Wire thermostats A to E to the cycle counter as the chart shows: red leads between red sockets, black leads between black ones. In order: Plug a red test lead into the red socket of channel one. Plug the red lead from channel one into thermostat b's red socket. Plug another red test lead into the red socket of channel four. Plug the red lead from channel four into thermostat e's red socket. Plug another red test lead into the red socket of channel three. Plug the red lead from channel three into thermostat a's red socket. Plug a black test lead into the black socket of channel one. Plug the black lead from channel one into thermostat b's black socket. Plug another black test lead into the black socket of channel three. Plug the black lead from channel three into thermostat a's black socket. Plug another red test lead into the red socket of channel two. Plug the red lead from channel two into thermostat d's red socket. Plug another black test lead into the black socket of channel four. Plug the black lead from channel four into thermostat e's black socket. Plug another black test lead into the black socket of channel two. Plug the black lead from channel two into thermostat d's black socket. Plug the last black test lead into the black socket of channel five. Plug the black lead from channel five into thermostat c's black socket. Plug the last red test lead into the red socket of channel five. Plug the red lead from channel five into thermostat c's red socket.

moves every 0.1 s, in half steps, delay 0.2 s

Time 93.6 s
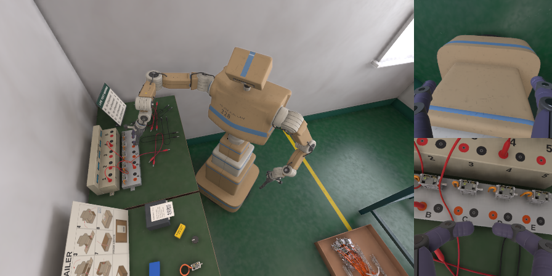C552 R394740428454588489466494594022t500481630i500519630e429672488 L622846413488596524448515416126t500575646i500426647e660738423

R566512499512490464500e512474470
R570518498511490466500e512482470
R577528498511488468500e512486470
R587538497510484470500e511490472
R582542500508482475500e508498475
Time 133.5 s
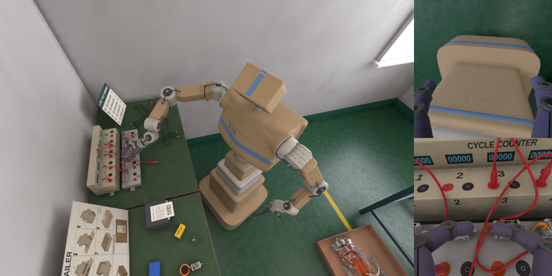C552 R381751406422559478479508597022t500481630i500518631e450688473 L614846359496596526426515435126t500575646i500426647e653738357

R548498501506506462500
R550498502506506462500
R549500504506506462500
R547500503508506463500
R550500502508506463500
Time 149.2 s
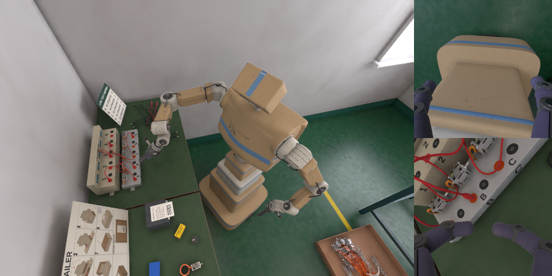C552 R413750400442580487550548572022t500480630i500519630e452688460 L614846359496596526426515435126t500575646i500426647e653738358

R503494524487530481500e497476508
R501494523487530483500e496468511
R500496525486532485500e499468508
R501496523486532485500e500472506
R501496522488532485500e499476504
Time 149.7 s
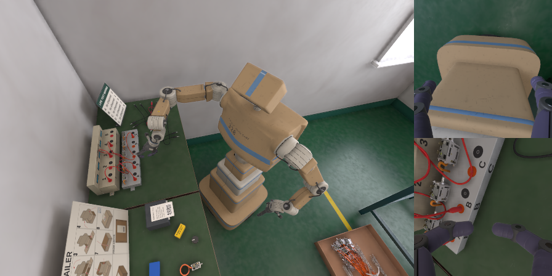C552 R413750406453588491575546548022t500480630i500519630e451681463 L614846359496596526426515435126t500575646i500426647e653738358

R503498522489532484500e502478507
R501496522488534485500e501474503
R501498523489534488500e502474501
R501496523491534489500e503474503
R501496522489534488500e503478505
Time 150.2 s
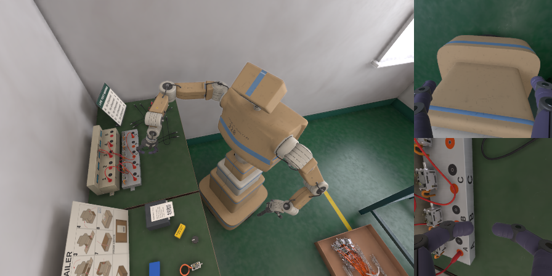C552 R413750412463592494591538517022t500480630i500519630e451674465 L614846359496596526426515435126t500575646i500426647e653738357

R502496520489536488500e503480505
R501498522491536489500e502486501
R500498519492534491500e501492503
R502500520492534491500e501492503
R502498520492536491500e501492503
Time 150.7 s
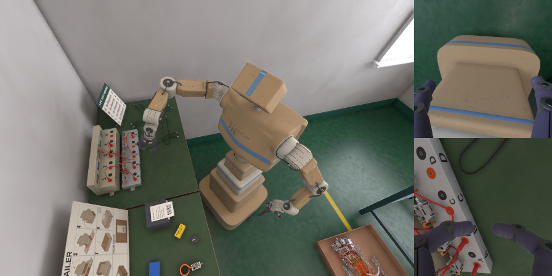C552 R413750417471596496594528482022t500480630i500519630e452668467 L614846359496596526426515435126t500575646i500426647e653738358

R502498520492536491500e501492503
R502500520494536492500e501494503
R502498520494536492500
R502498520494538492500
R502500520494538494500e500498506
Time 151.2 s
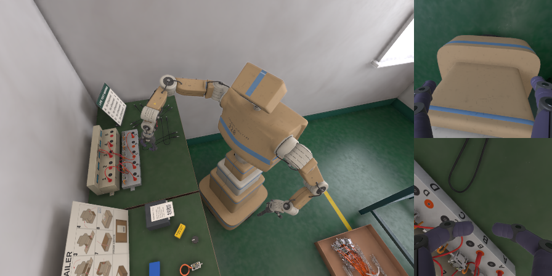C552 R414750422477597498585519450022t500480630i500519630e452666469 L614846359496596526426515435126t500575646i500426647e653738358

R502500520494536494500e501494504
R501498517496536494500
R501500517496538494500
R503502518495536496500
R503500518495536496500e500498506
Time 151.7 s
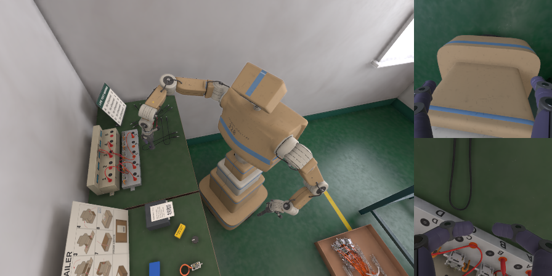C552 R414751427483599500563511423022t500480630i500519630e452666470 L614846359496596526426515435126t500575646i500426647e653738358

R503500518496538494500e501494503
R503500516497538495500
R503500518497538497500
R501500517497536497500
R501500515497536497500
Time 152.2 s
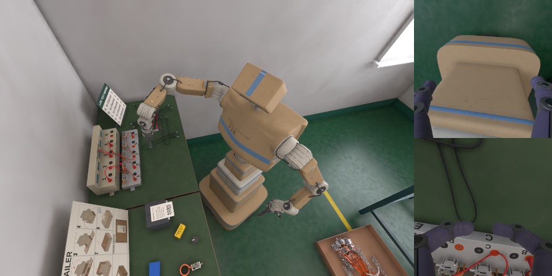C552 R414752431488599502533506406022t500480630i500519630e452666472 L614846359496596526426515435126t500575646i500426647e653738358

R503502516497538497500e500498500
R503502516497538497500e501494503
R503500516499538497500
R503500516498538499500
R501502515498538499500
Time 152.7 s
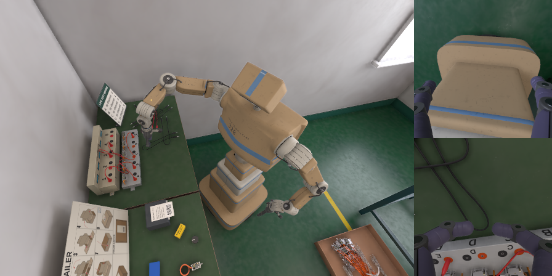C552 R414753435491600502498502400022t500480630i500519630e451666474 L614846359496596526426515435126t500575646i500426647e653738358

R503502516498536499500
R504502514496538499500e500498506
R504502514499538497500e501494503
R502502513499536497500
R502502513498536499500
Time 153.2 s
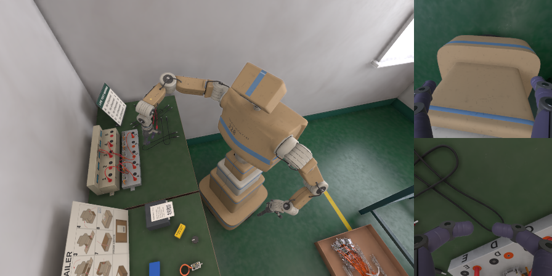C552 R415754439493600503463500407022t500480630i500519630e451667476 L614846359496596526426515435126t500575646i500426647e653738358

R504504514498538499500
R504506514498538499500
R503506511498538499500
R503506511500536500500e500500500
R503506509500532500500e501496498
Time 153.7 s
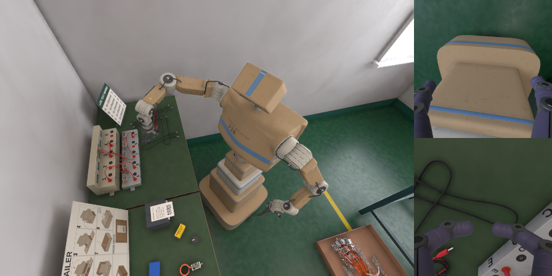C552 R415756443496600503433500426022t500480630i500519630e451669478 L614846359496596526426515435126t500575646i500426647e653738358

R504506508500530500500e499502502
R504508508500522500500
R503508505500514500500
R501504503500508500500
R502500501
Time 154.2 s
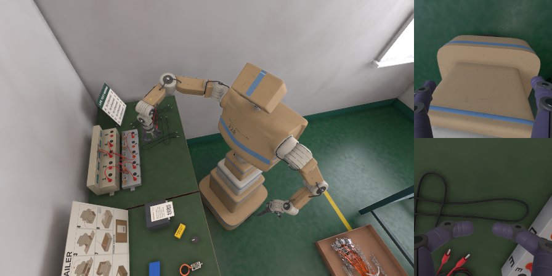C552 R415758445497600504416500446022t500480630i500519630e451670479 L614846359496596526426515435126t500575646i500426647e653738358

hold
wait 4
R503496499
hold
hold
hold
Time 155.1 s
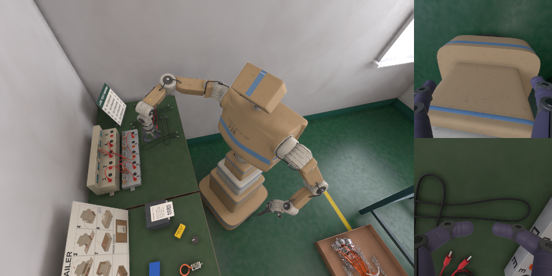C552 R415759445497600504414500448022t500480630i500519630e451671479 L614846359496596526426515435126t500575646i500426647e653738358

B501500496
B504499484
B508498468
B512498454
B514497443
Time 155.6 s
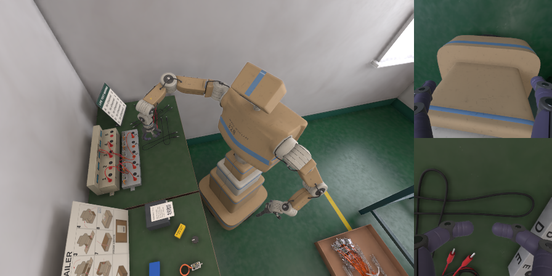C552 R415759449497600505413500451022t500480630i500519630e451671481 L610846358497596527424515437126t500575646i500426647e651738356

B516496434
B517496432
B517496434
B515497441
B512497452
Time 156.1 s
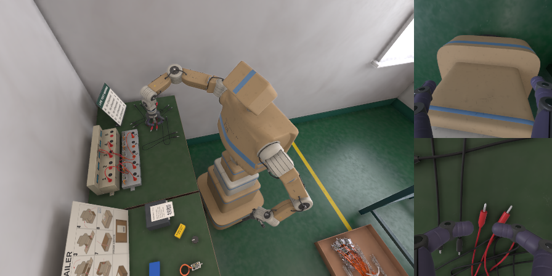C552 R417759481498600505404500472022t500480630i500519630e458671503 L586846347503596527411515456126t500575646i500426647e626738337

B509498465
B504499482
hold
hold
hold
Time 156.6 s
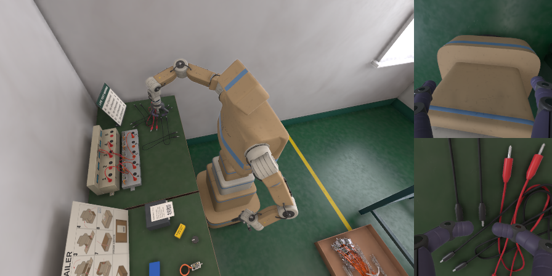C552 R421759499499600505401500485022t500480630i500519630e467671517 L571846344507596526406515469126t500575646i500426647e606738327

hold
hold
hold
R502500501
R500518500500492500500
R498538499500486500500
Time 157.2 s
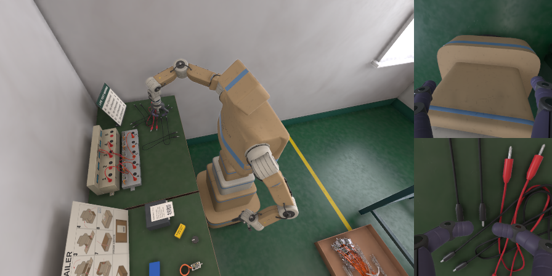C552 R421759499499600505401500485022t500480630i500519630e467671517 L571846344506596526406515468126t500575646i500426647e606738327

R498542499500490500500
R499536502
R502526501
R502516501
R498508499
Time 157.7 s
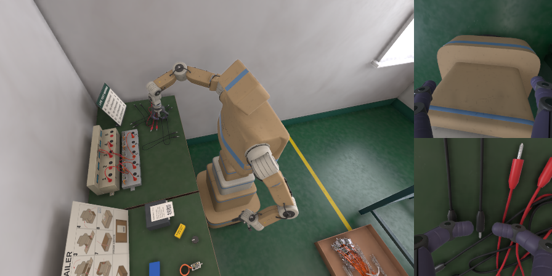C552 R420768499499600505402501479022t500480630i500519630e465676515 L571846344506596526406515468126t500575646i500426647e606738327

R494506498
R494508498t500501501i500500501
R500510500
hold
Rt500499501
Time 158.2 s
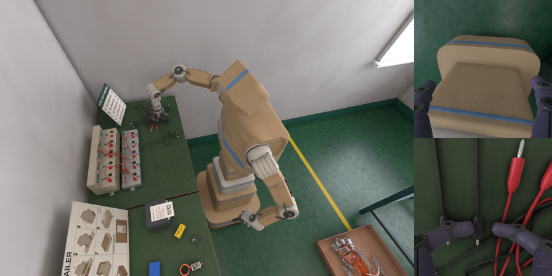C552 R419771499500600505402501479021t500481629i500519630e464678513 L571846344506596526406515468126t500575646i500426647e606738327

hold
hold
Rt500501501i500498501
Rt500504500i500495500
hold
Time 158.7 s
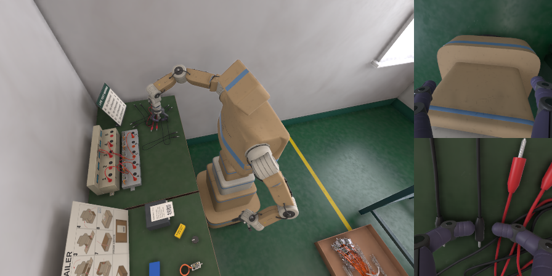C552 R419771499499600505402500479020t500482630i500519630e464678514 L571846344506596526406515468126t500575646i500426647e606738327

R504504501t500504500i500495500
Rt500503500i500495500
Ri500500501
Rt500503500
Rt500503500i500501500
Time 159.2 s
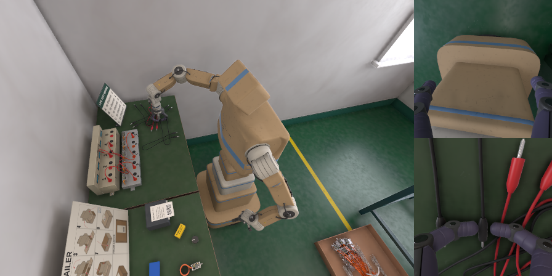C552 R419771498499600505402500479013t500486630i500516630e464678514 L571846344506596526406515468126t500575646i500426647e606738327

Rt500503500
Rt500503500
hold
Rt500503501i500501501
hold
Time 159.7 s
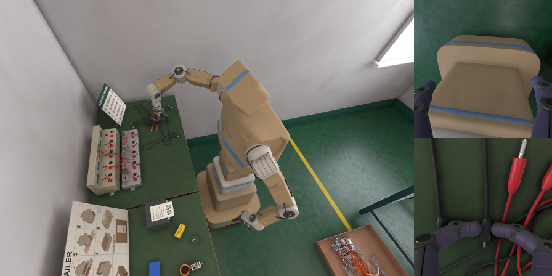C552 R419772498499600505402500479011t500490629i500517630e464678514 L571846344506596526406515468126t500575646i500426647e606738327

Rt500498500i500499500
Rt500500499i500496499
Rt500502498i500493497
Ri500492497
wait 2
R504500501500500500500
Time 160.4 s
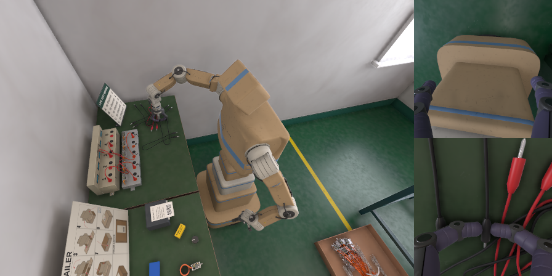C552 R419772498499600505402500479008t500491628i500516629e464678514 L571846344506596526406515468126t500575646i500426647e606738327

hold
Rt500503499
hold
R504492501
R504480501500498500500
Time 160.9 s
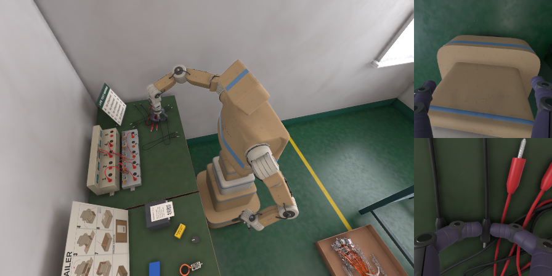C552 R419772498498600505402500478008t500491629i500515629e464678514 L571846344506596526406515468126t500575646i500426647e606738327

R504456499499488502500t500503498
R506430494498474506500i500494498
R508426490497468508500
R508438490497470508500e518458523
R504460493499480504500e510474509
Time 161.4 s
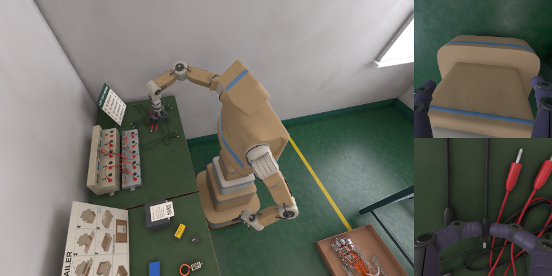C552 R419763498496600504405498469007t500491629i500515629e466673517 L571846344506596526406515468126t500575646i500426647e606738327

Re502492501
hold
hold
R505484497499492502500
R507466492498482506500t500508495i500488494
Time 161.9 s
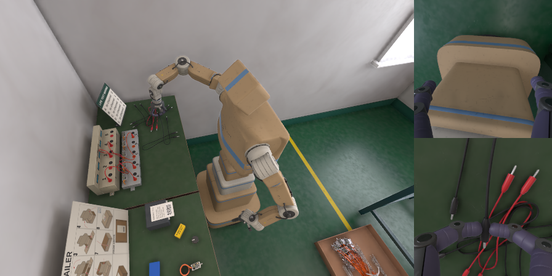C552 R420755496492600502411494455007t500491629i500515629e469668521 L571846344507596526406515468126t500575646i500426647e606738327

R508450488499474508500t500513492i500481489
R509440486499468508500t500514491i500479487
R509436484499464508500i500479487
R510434482501464511500t500513491
R509436484503464511500i500478486e522462511
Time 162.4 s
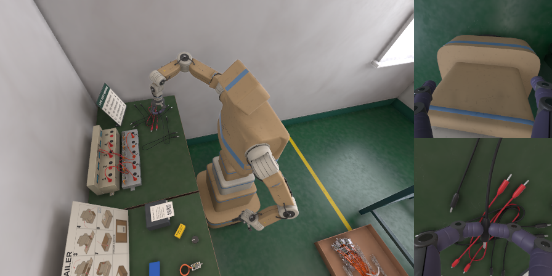C552 R421746494487599500421489440005t500493629i500514629e472663524 L571846344506596526406515468126t500575646i500426647e606738327

R508436484503464511500e522454505
R510434482503464511500e522460505
R509434484503466511500e521470507
R509438486505466510500e519474506
R509436484504464512500e520472504
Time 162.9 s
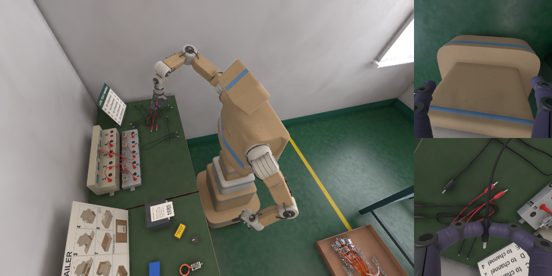C552 R422728489477597495448483416005t500493629i500514629e478653528 L571846344506596526406515468126t500575646i500426647e606738327

R510434482504464512500e525464502
R511434485506466513500e525464500
R509434486506468513500e523470499
R509436486508466513500e521474501
R507434485508466515500e519476500
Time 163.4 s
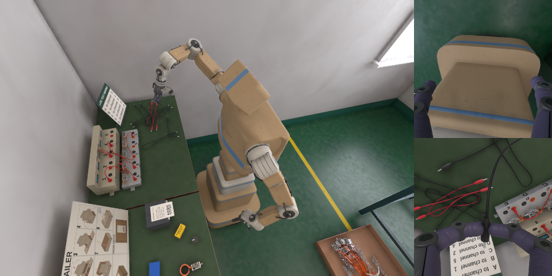C552 R424711485468594490479483404005t500493629i500514629e485645529 L571846344506596526406515468126t500575646i500426647e606738327

R507434485508468515500e520476498
R509434486510468516500
R508436488510468514500
R508434488512466515500
R508434488511468516500
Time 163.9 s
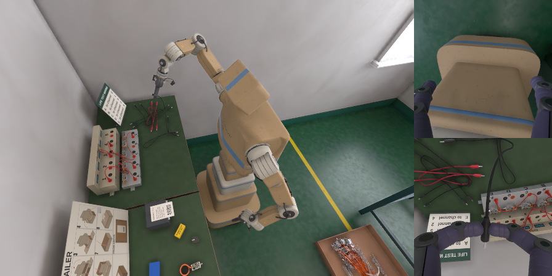C552 R426694481459590486512490401005t500493629i500514629e490638529 L571846344506596526406515468126t500575646i500426647e606738327

R508434488511468516500
R508436490511470516500
R506436489513470517500
R506436489513470517500e525474489
R508436490513470517500
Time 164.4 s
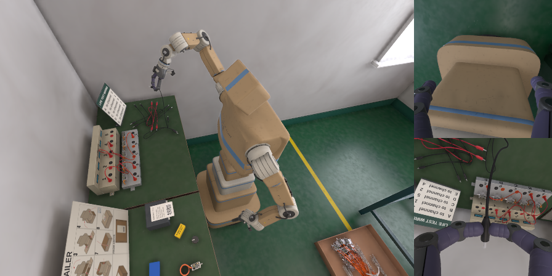C552 R427677478451585482542505409005t500493629i500514629e496632528 L571846344506596526406515468126t500575646i500426647e606738327

R508438490515470518500
R507440492515470518500
R507442492515472518500
R507444492516472520500
R507446492516472520500
